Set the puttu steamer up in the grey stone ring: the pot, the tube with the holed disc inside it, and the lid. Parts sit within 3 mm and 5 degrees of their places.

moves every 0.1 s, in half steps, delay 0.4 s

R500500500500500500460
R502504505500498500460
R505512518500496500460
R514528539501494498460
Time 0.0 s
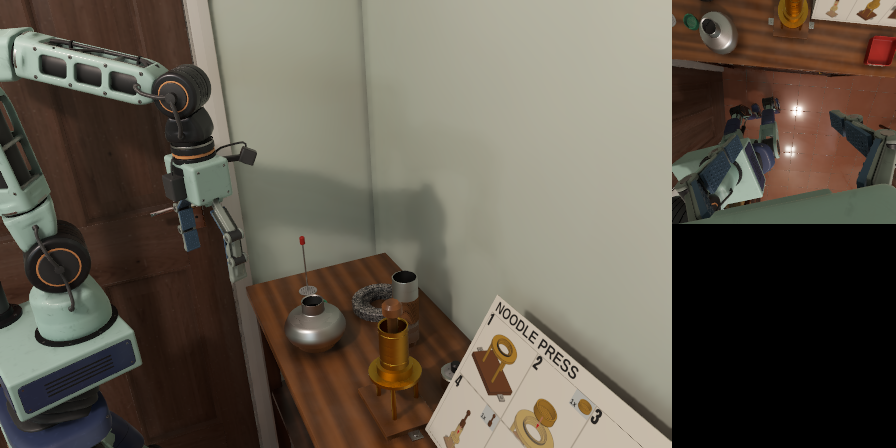C525 R442616470500600499564500423138e357531485

R522544560501492498460
R526554575503494497467
R529560583503496497500
R530564585504498495500
R531564583504502495500
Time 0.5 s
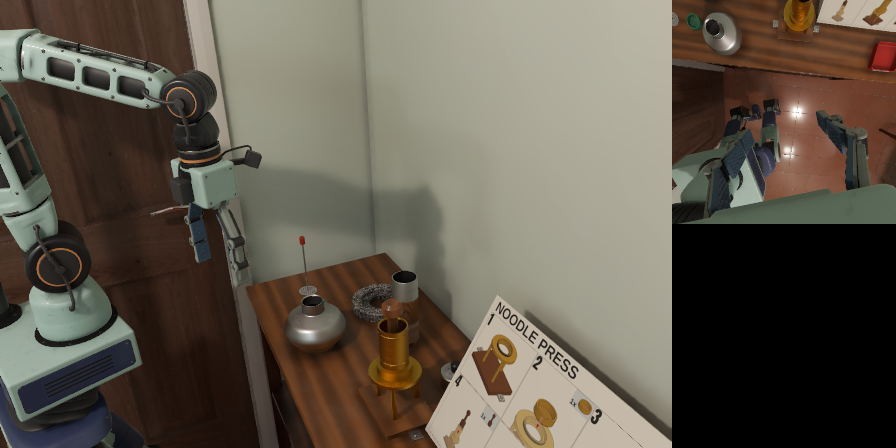C525 R444620476500600500566500425099e358531485

R531562583505506493500
R532562586505508493500
R530562585505510493500
R532562586505510493500
R532562586505512493500
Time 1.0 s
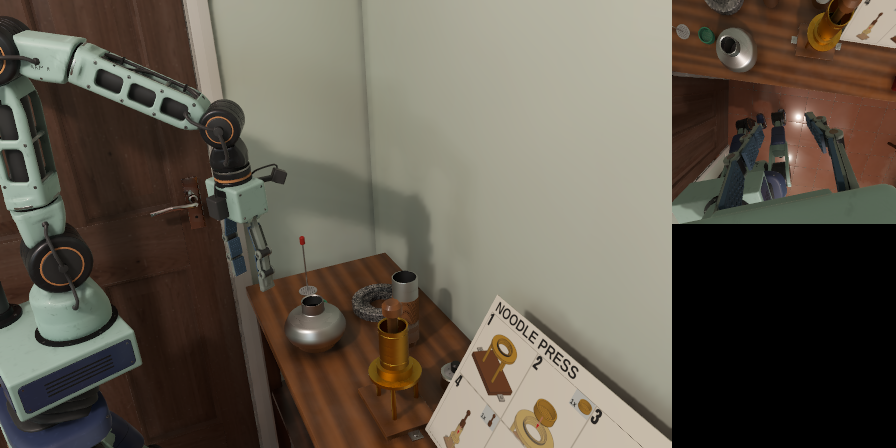C525 R451635496502600502568500427074e369530492

R533560589505514493500
R533560589506514492500
R534560587505512493500
R532560586505512493500
R532560588505510493500
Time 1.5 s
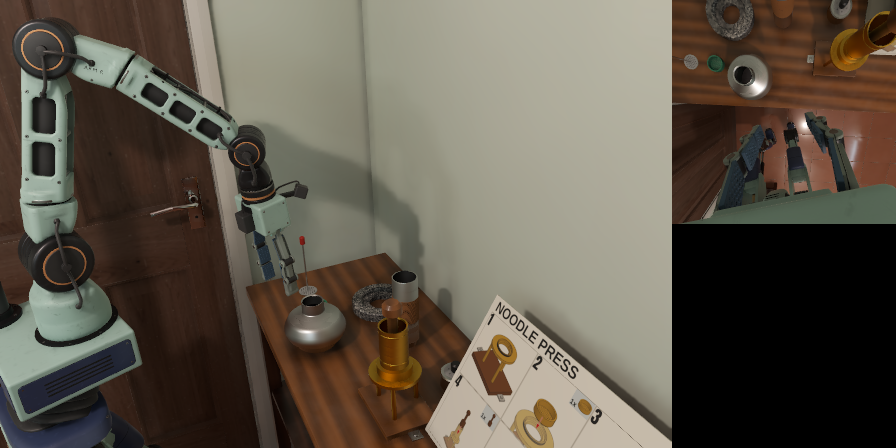C525 R460654521508600505560500420074e383532504

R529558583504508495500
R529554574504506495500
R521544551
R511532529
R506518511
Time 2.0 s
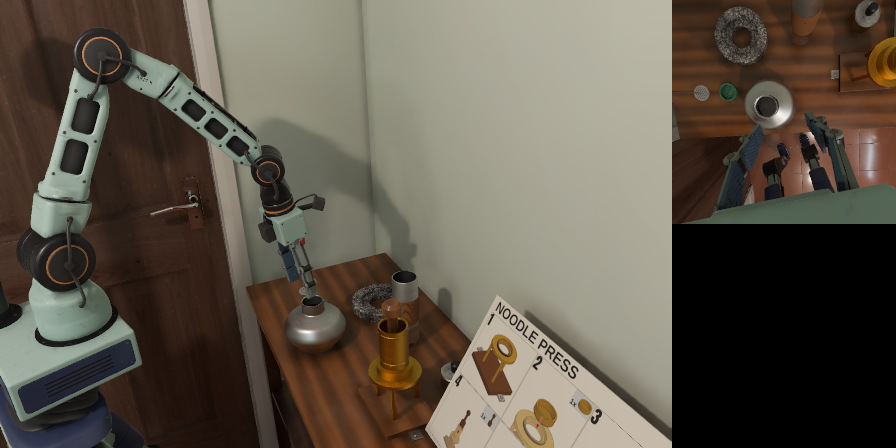C525 R468671545513599508551500414074e397539520

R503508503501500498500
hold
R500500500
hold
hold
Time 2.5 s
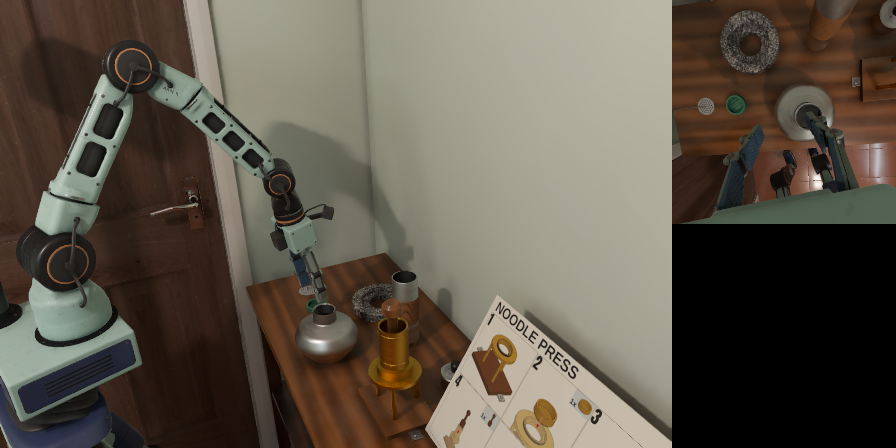C525 R472680554514599509549500413074e405547530

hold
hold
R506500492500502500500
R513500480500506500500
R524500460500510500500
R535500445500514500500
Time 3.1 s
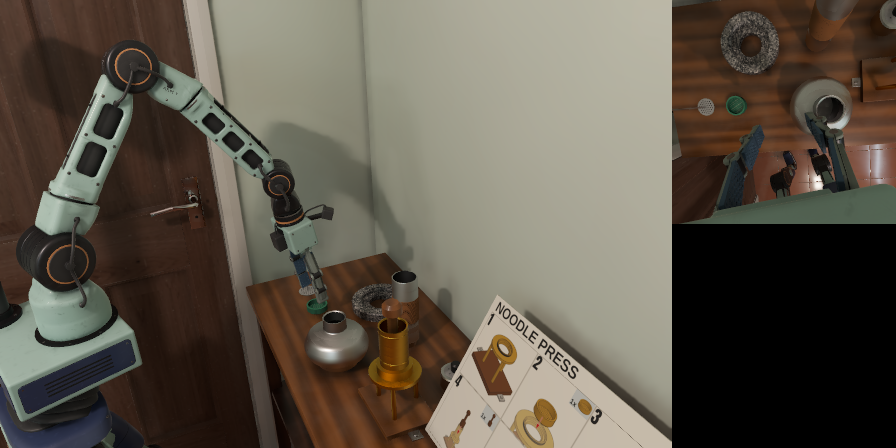C525 R472680554515598509549500413074e405547530

R541502437500518500500
R540504439500518500500e521510492
R530508452500512500500
R518514469500508500500
R508526486
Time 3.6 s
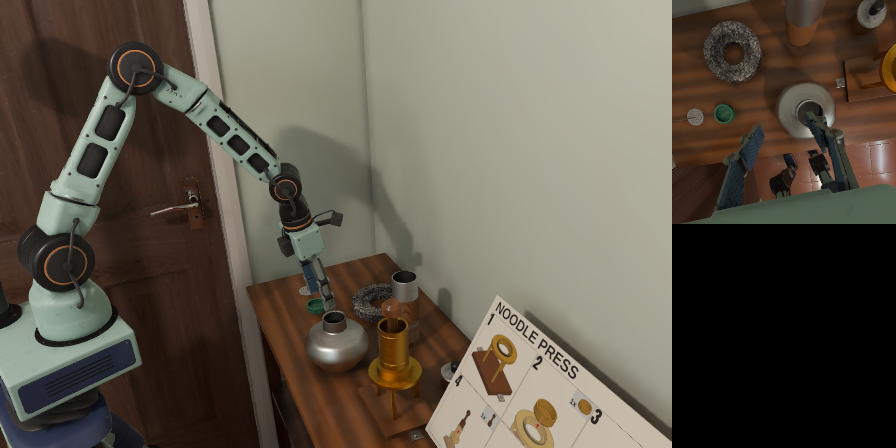C525 R478680545516598508541500409074e407547527

R502538494
R500538500
R500528500
R500514500
hold
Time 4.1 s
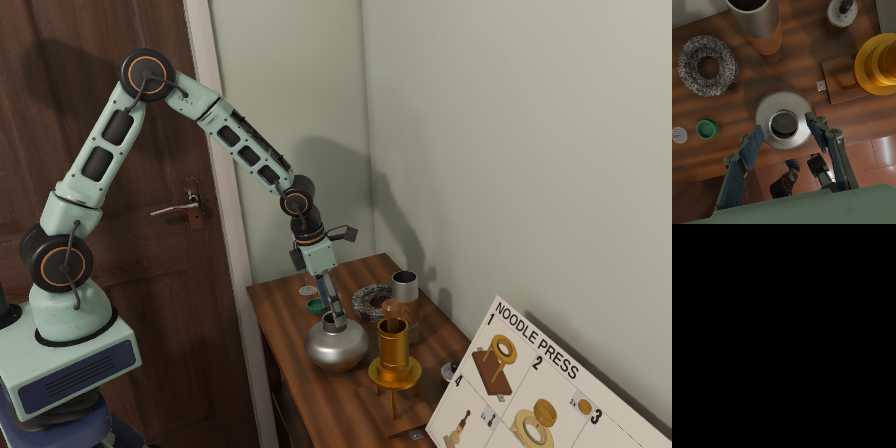C525 R484685536516599506533501406074e413550525

hold
R500500500500500500466
hold
hold
hold
hold
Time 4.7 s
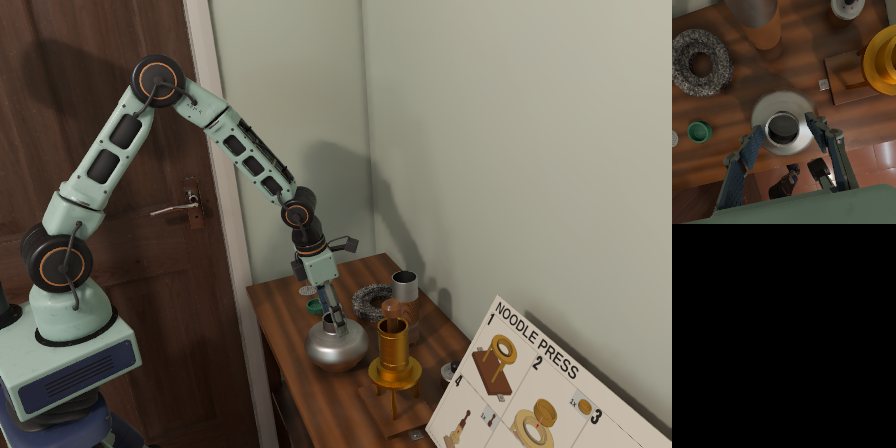C525 R484690536516599506533501406074e417553526

R500500500
hold
hold
R500488500
R501476503
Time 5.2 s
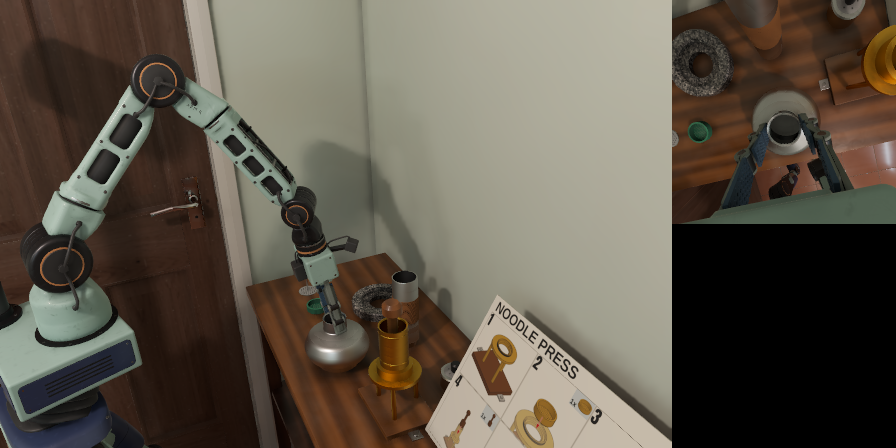C525 R484690536516599506533501406052e417553526

R508468517500498500500
R517466536500494500500
R530464561498490499500
R538464582501486498500
R546464594501486498500
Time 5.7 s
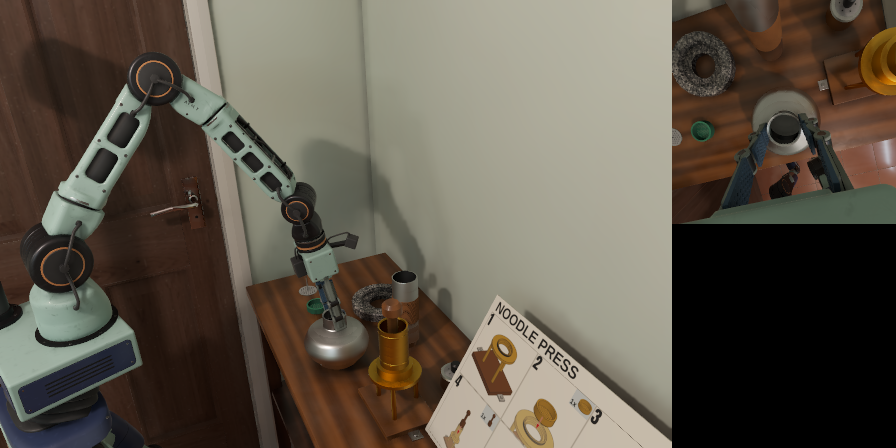C525 R484687536516599506533501406052e416552526

R550468596501486498500
R554470597501486498500
R555474598501488498500
R556478596501490498500
R555480594503490497500
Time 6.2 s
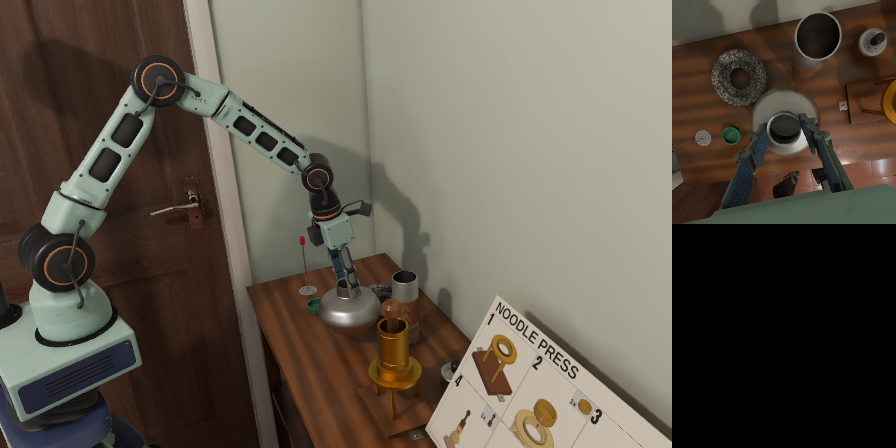C525 R493678556515599507543500410052e415555533

R549484582503492497500
R540490568502494496500
R525502542501496498500
R512508518
R505506504
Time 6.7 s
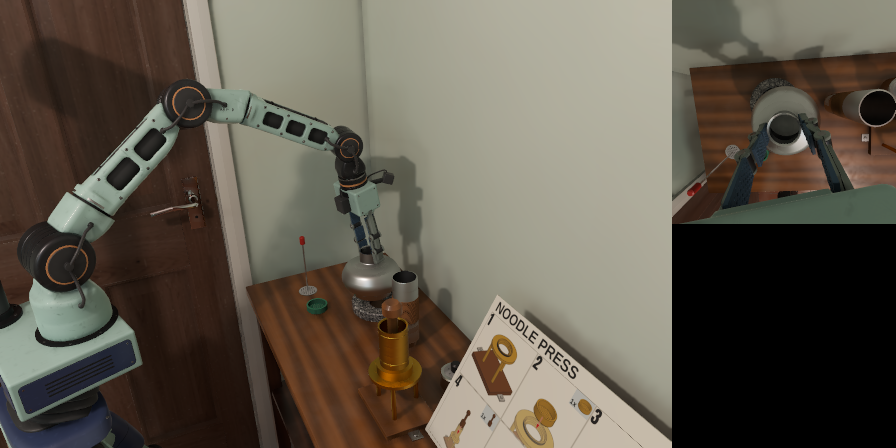C525 R508672581514599509552500415052e422568542

R502502501
hold
hold
hold
R497510501
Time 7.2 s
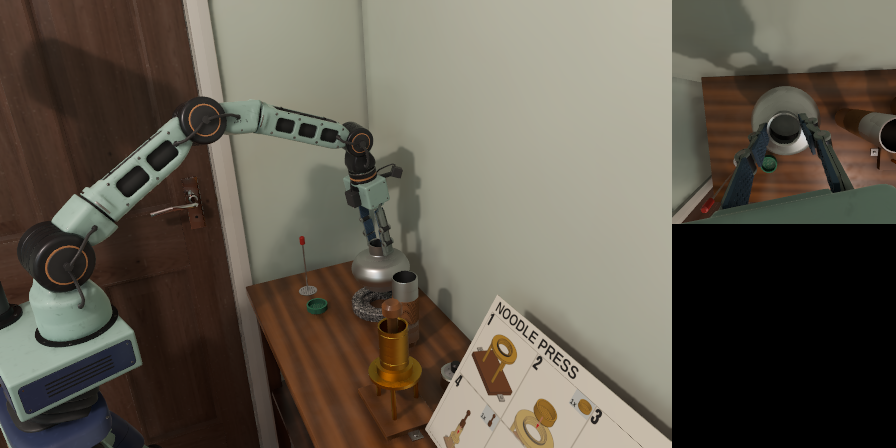C525 R513673589514599509554500416052e427578546

R496524500
R494540499
R494546499e502516512
R496540500e502516512
R498528499
R501516498
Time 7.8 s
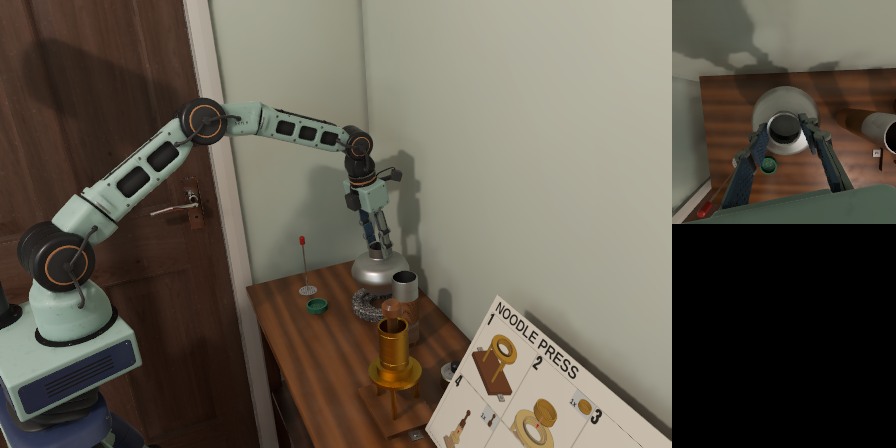C525 R512677589514599509554500416052e427579546

R501514498
R500508500
hold
hold
R499502502500500500511
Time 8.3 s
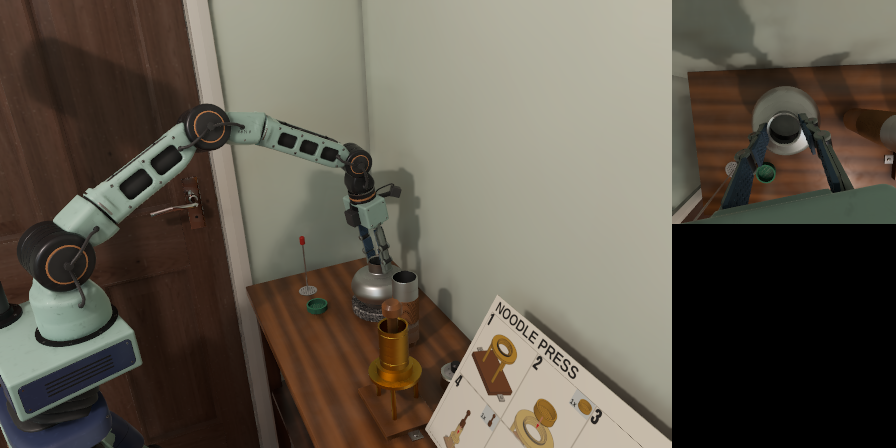C525 R511686589514599509554500416052e428582548

hold
hold
hold
hold
hold
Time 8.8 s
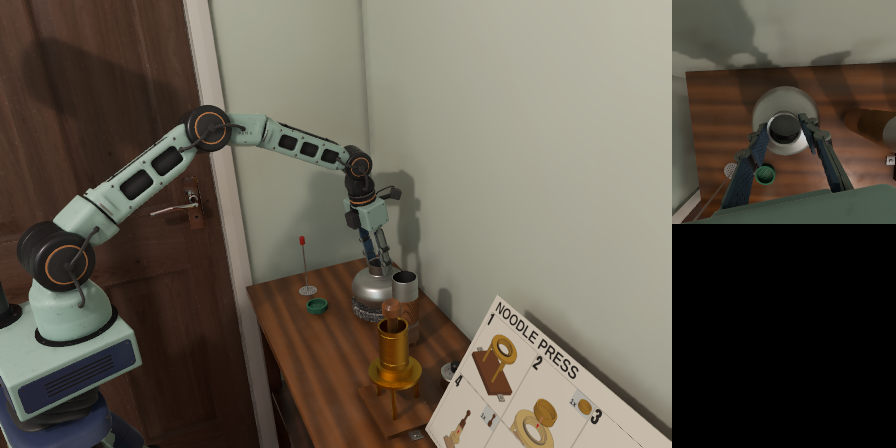C525 R512687589514599510554500416054e428583548

R501484498
R501466498
R500438496
R503416488501502498500
R509404469501504498500
R514408447501508498516
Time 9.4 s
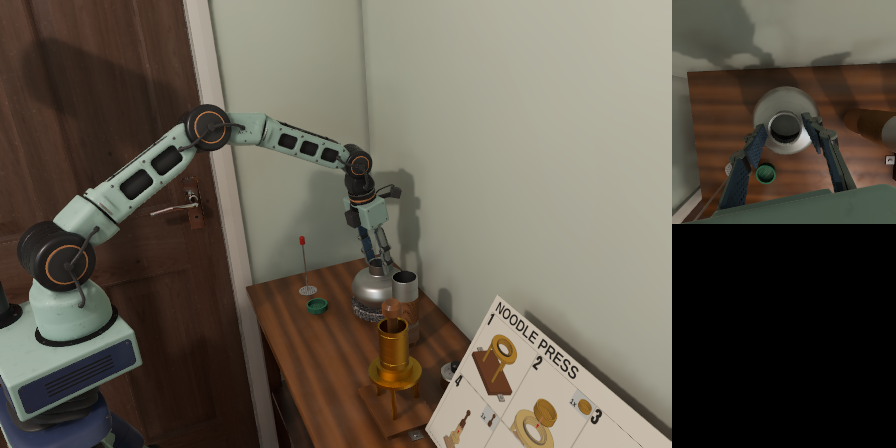C525 R512685589514598510554500416063e428582548

R521426426502512496500
R526446411503516497500
R531470398503518497500
R535492395502518496500
R534512401500518496500
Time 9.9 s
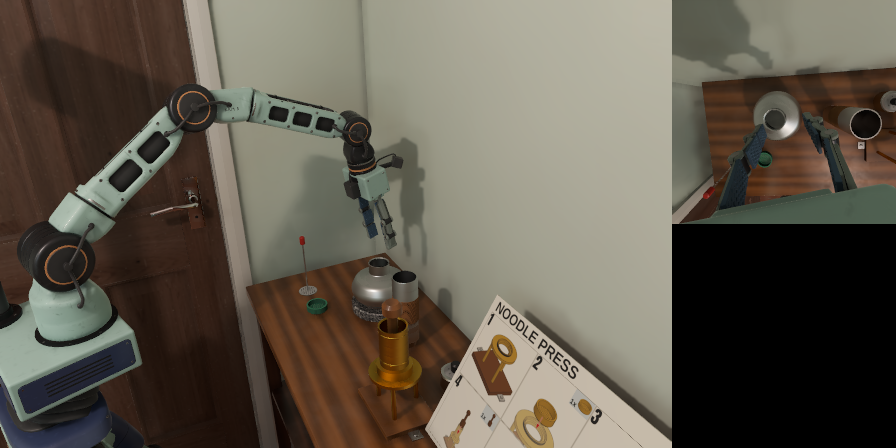C525 R514663580517598510550500414070e424571542

R532524411499516497500
R523532438501510498500e516510489
R512532468501506498500e511512500
R504520491e506508502
R501510498
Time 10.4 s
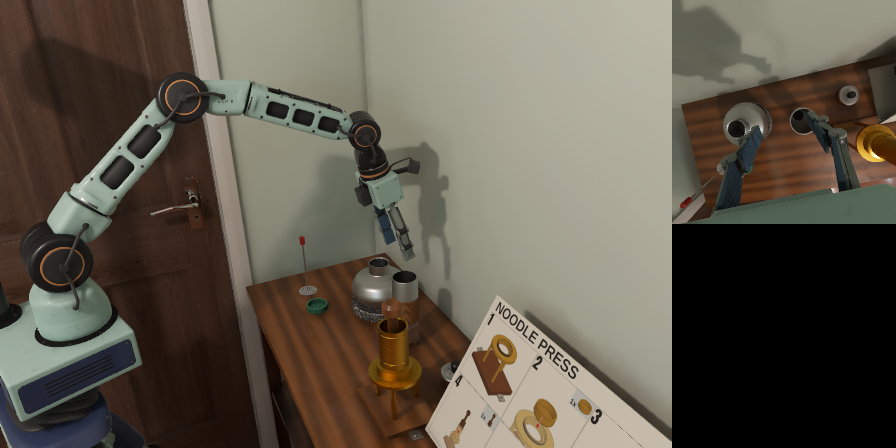C525 R522659554522597509536500407079e425563532

hold
hold
hold
hold
R497510501
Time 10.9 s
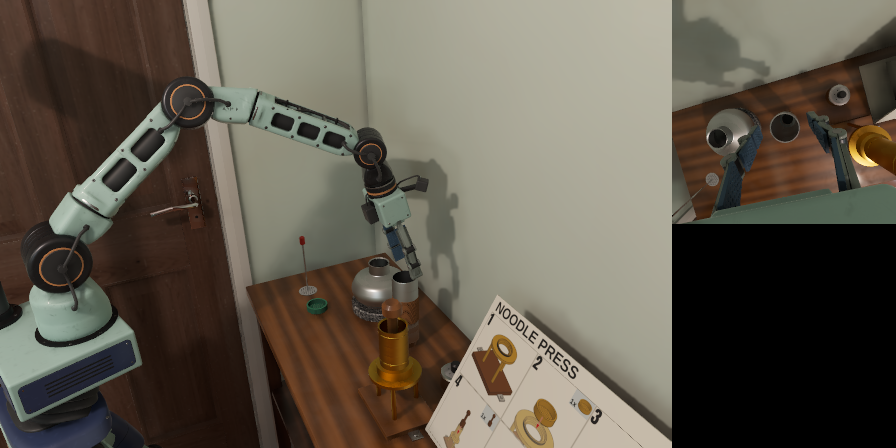C525 R525665547523597508532501405079e428565530

R496524500
R496542500
R496552500
R498548499
R500530500
R498516499
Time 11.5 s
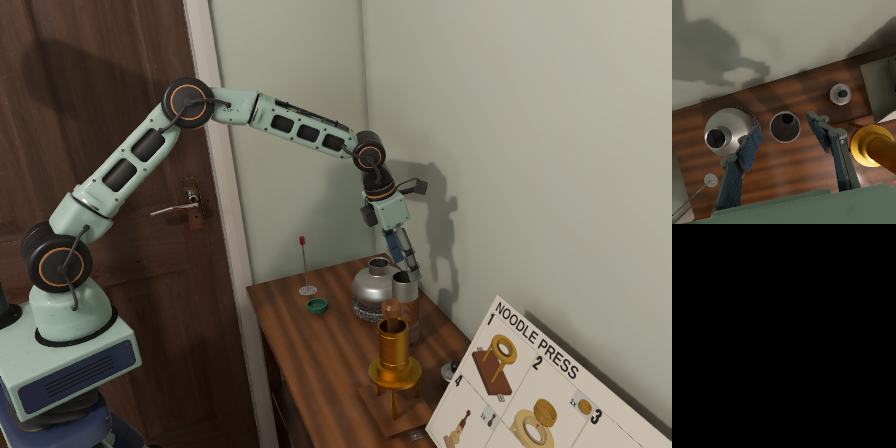C525 R524667548523597508532500405079e428566530

hold
hold
R500498500500500500466
hold
hold
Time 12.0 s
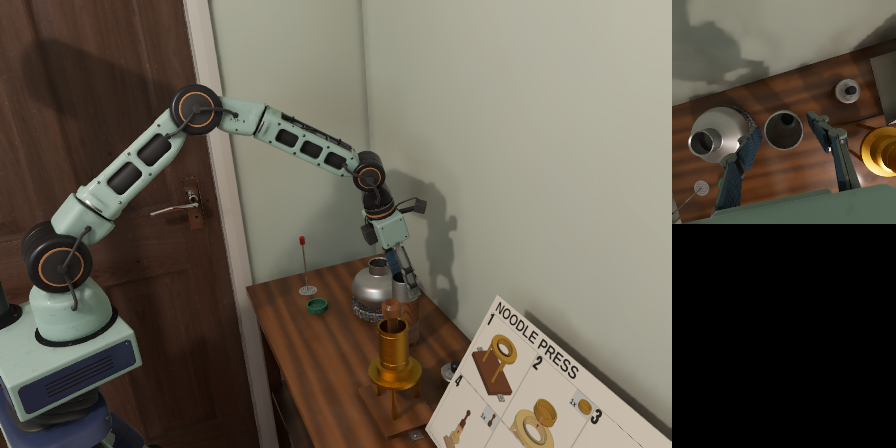C525 R524677548523597508532500405079e430569531

hold
hold
hold
hold
hold
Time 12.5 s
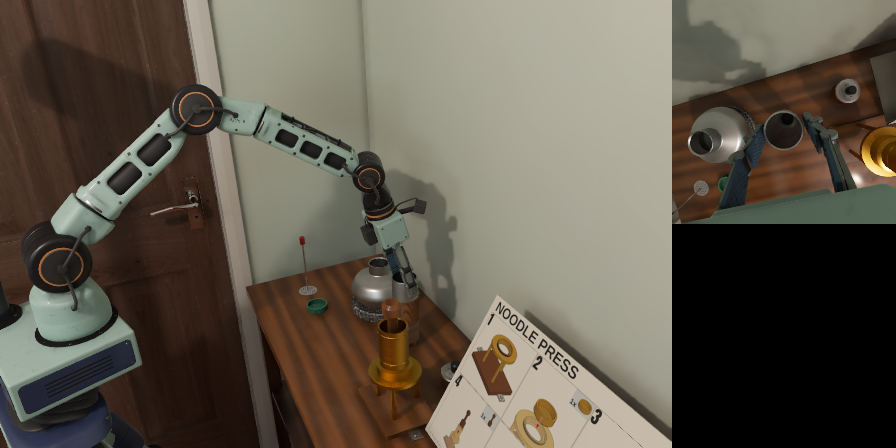C525 R524677548523597508532500405058e430569531

R502488501
R501474503
R497448512500498500500
R490430524500496500500
R486414537500492500500
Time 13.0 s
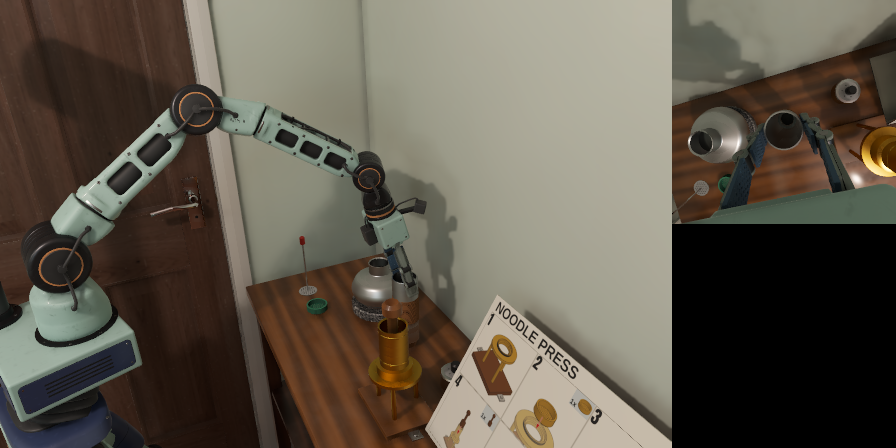C525 R524677548523597508532500405056e430569531

R484412547500492500500
R481416553500490500500
R479418558500490500500
R478428567500488500500
R478438576500486500500
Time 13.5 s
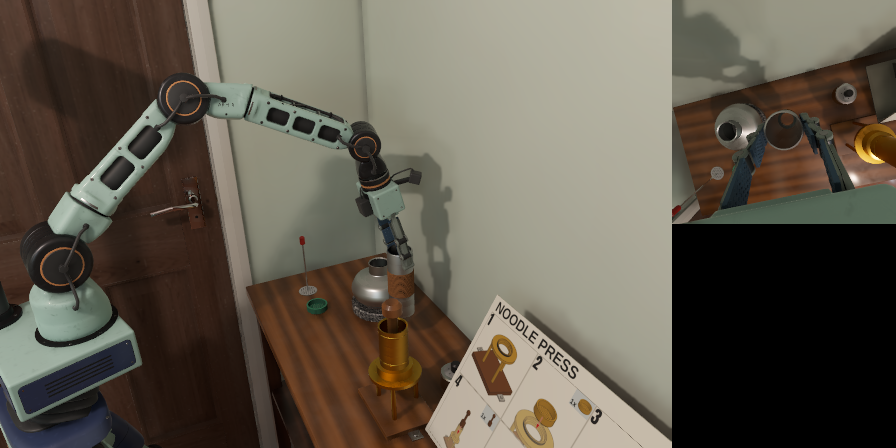C525 R522660554522597509536500407056e426563531

R478454586500484500500
R479468589500484500500
R480482581502486501500
R485494565502490501500
R492508538
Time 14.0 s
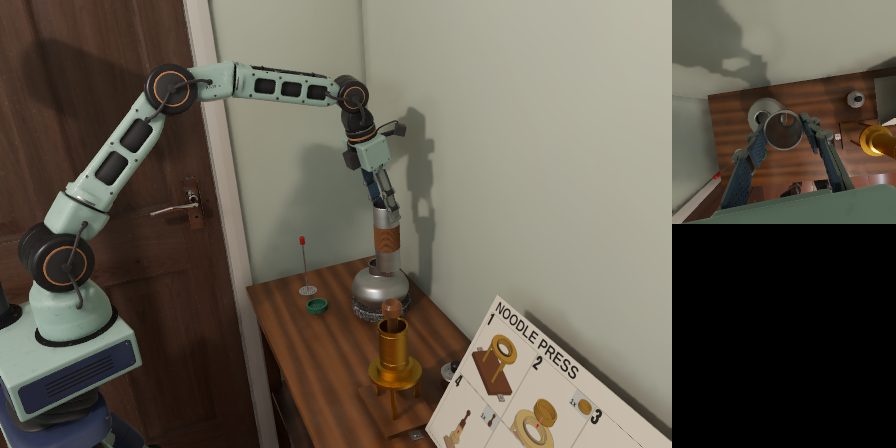C525 R516641572521597511546500411056e419559534

R497514516501498498500
R498512504
hold
R500500500
hold
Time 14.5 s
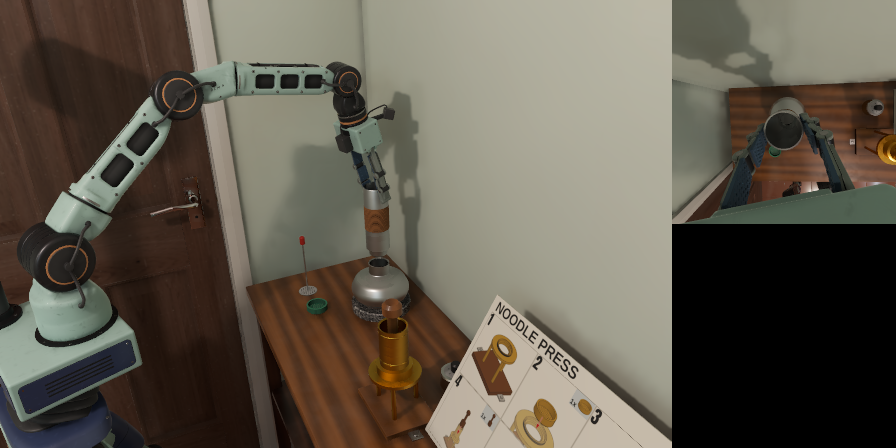C525 R512639588520597513554500416056e419564540

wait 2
R498508499
R498518499
R498524499
R500526500
R500526500
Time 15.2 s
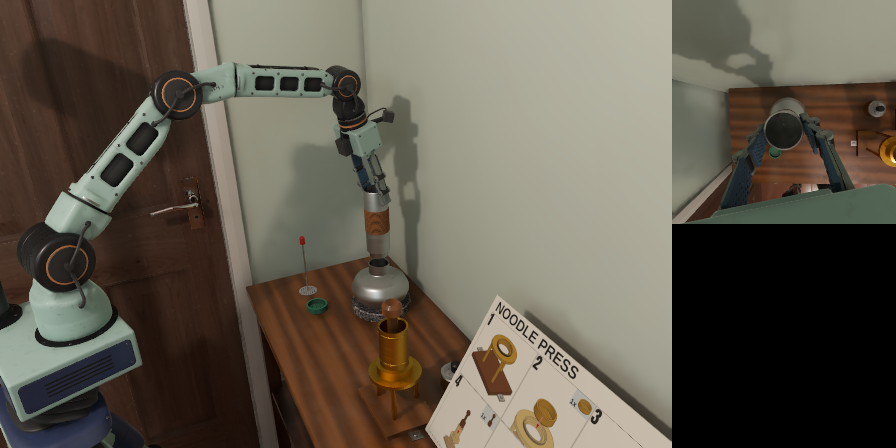C525 R512640588520597513554500416056e419564540

R500526500
R500520500
R500514500
hold
hold
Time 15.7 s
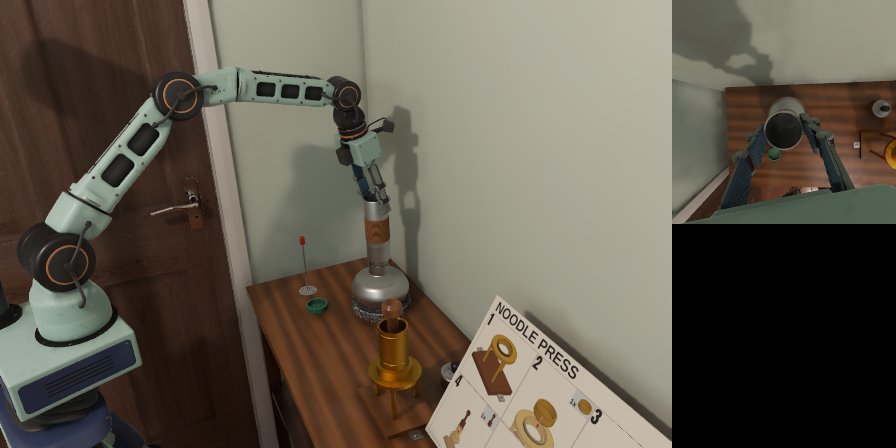C525 R512646588520597513554500416056e419564541

hold
R500502500499500502512
hold
R500502500500500500500
hold
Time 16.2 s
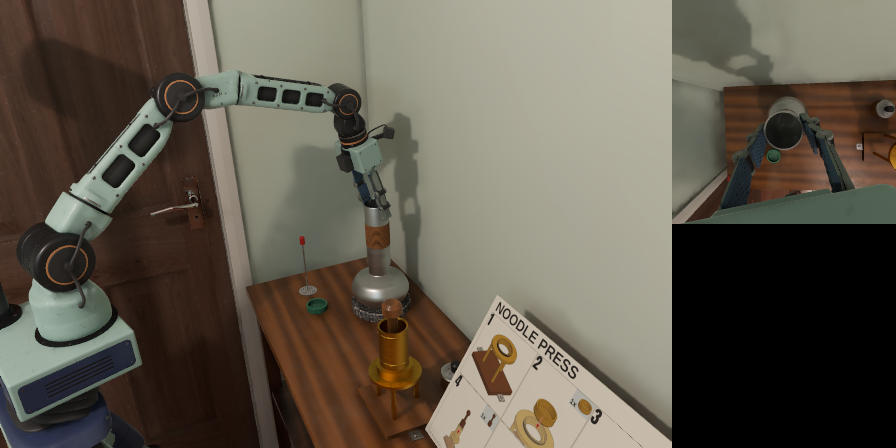C525 R512650588521597513554500416056e420565541

hold
hold
R500486500
R500472500e495496502
R501456498e493492501
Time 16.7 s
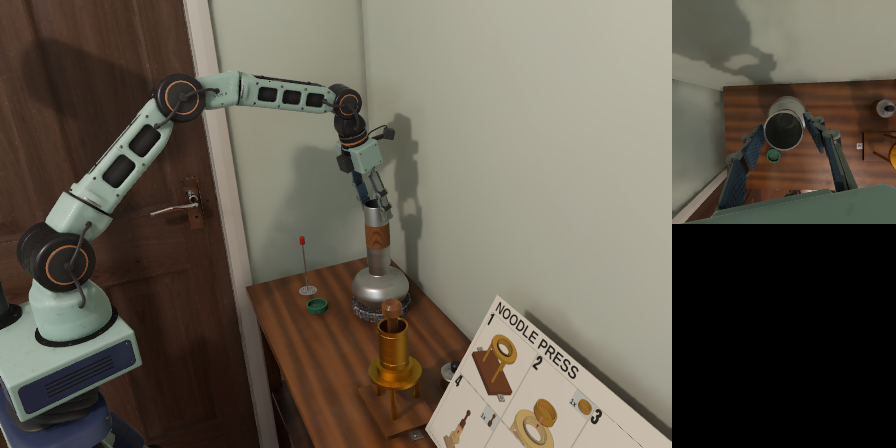C525 R512650588520597513554500416068e420565541

R497450501
R488456508500498500500
R473470517501494498468
R445482531501490498500
R424486543503486497500
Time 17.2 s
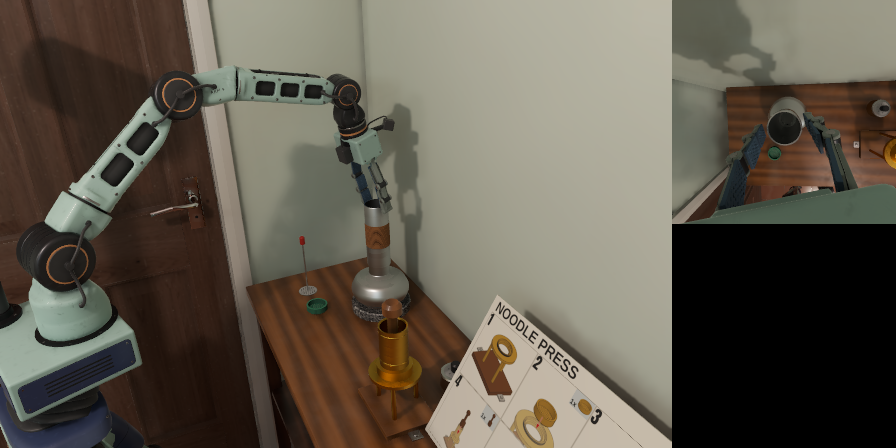C525 R512643588520597513554500416068e419564541

R410496550504484495500
R408512547504484495500
R411534544504484495500
R418552538505486493500
R425566533504486495500
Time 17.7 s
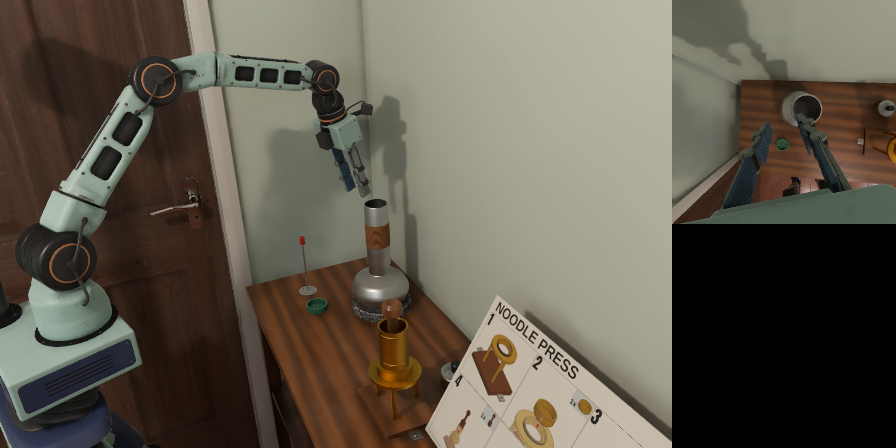C525 R499637596521596517561501421038e410556541

R428574530504486495500
R433578530506488496500
R438576527503488497500
R460566517503492499500
R479554508503496499500
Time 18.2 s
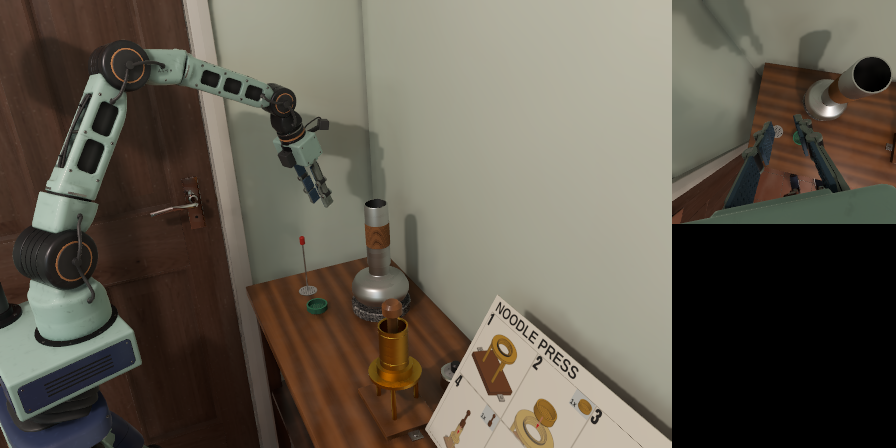C525 R476649607524594524572500430036e397548540

R492532503
R497514501
hold
hold
hold
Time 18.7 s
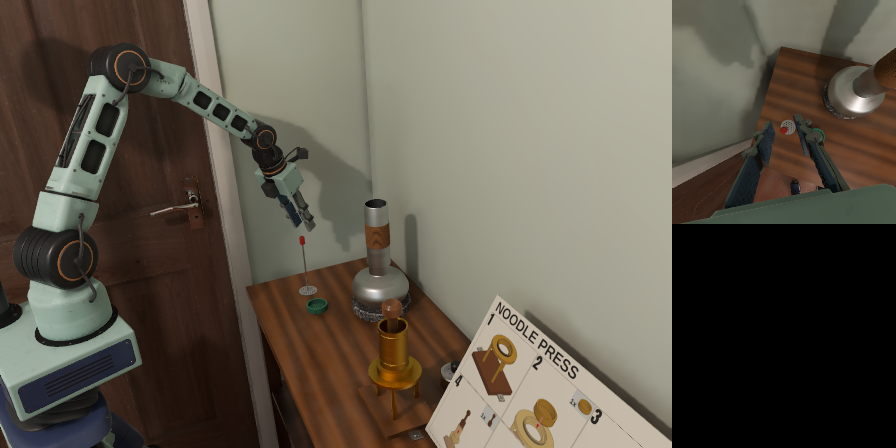C525 R464667612524593529577500436036e395549543

R500506500
R497514501
R493524501
R491530500
R494528499
R498520499
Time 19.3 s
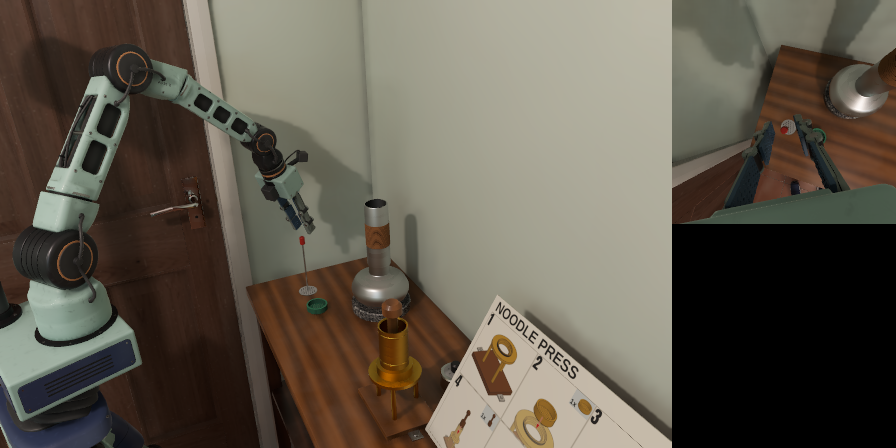C525 R464668612524593529577500436036e396550543

R500510500
hold
hold
R500500500500500500464
hold
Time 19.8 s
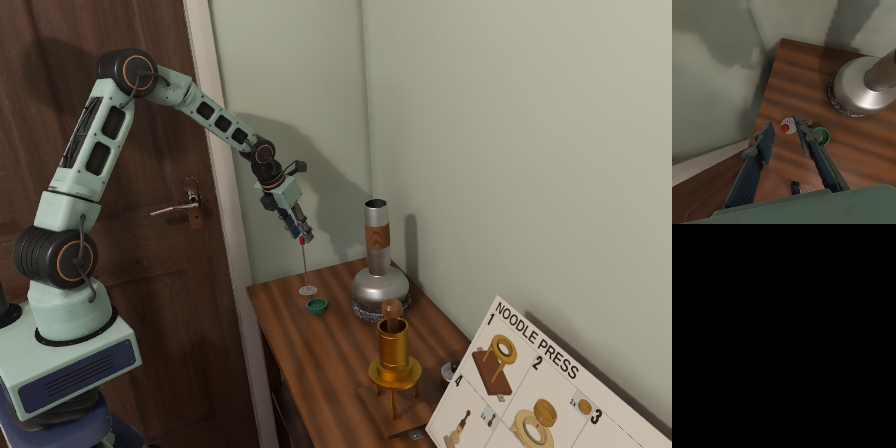C525 R463674612524593529577500436036e397552545

hold
hold
hold
hold
hold
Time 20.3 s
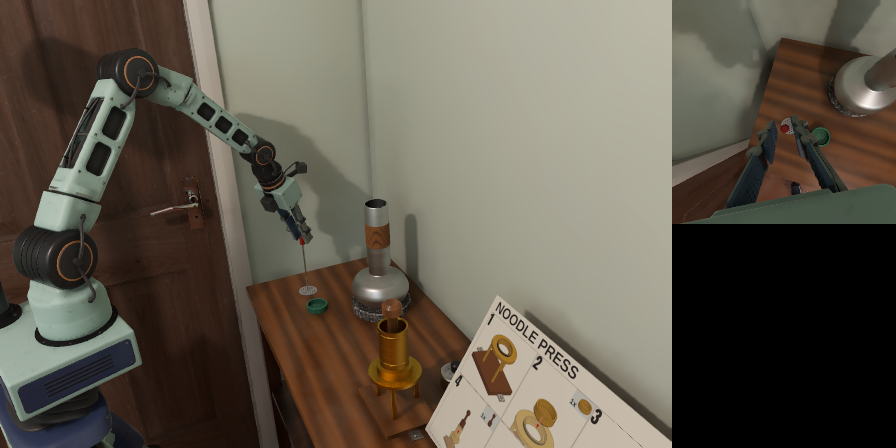C525 R463675612524593529577500436026e398552546

hold
R500486500
R501468498
R511442496500502500500
R522422490500504500500
